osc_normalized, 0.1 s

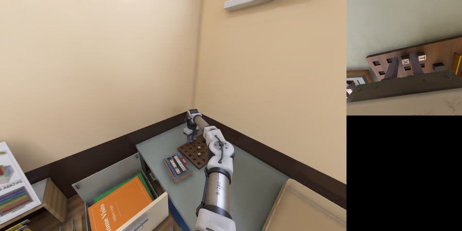R 920 142 841, 0 0 -100, 85 -53 0, 32. Base. Camera 255 32 1428, 82 30 -49, 35 -94 0

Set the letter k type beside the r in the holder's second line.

[-0.001, 0.000, -0.002, 0.000, 0.000, 0.000, 0.42, 0.000, 0.000, 0.000]
